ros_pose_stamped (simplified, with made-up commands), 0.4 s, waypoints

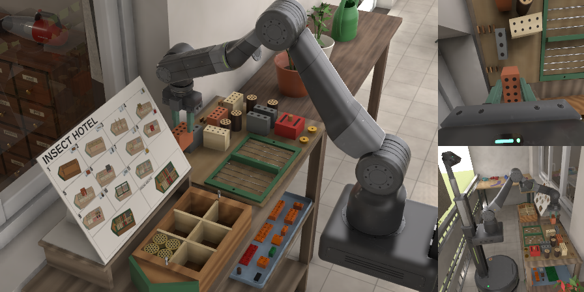R 663 -58 983, 0 0 -100, -100 7 0, 37. Base. Camera -94 1282 1995, 35 -74 -58, -90 -43 0
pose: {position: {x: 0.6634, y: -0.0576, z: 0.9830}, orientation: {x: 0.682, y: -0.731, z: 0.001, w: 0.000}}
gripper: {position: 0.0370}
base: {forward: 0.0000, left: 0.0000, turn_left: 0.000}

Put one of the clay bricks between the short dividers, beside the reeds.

pose: {position: {x: 0.5975, y: -0.0620, z: 1.0297}, orientation: {x: 0.685, y: -0.728, z: 0.015, w: -0.013}}
gripper: {position: 0.0002}
base: {forward: 0.0001, left: -0.0001, turn_left: 0.000}
